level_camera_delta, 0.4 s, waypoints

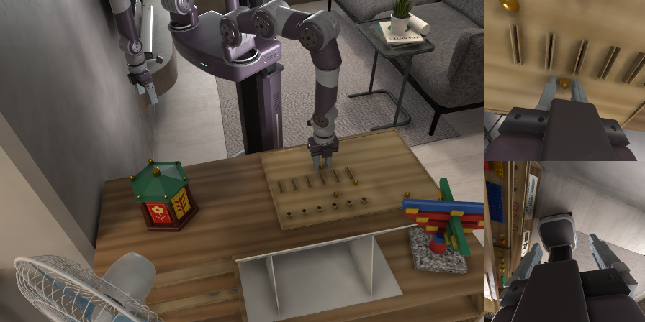R -465 826 1260, 0 100 0, -64 0 77, 94. L 190 968 944, 0 100 1, -99 1 -17, 32. Base. Camera 996, -7 70 71, 100 10 0

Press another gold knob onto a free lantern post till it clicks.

R500500500500500500500 L500499499500499500468 B501500500
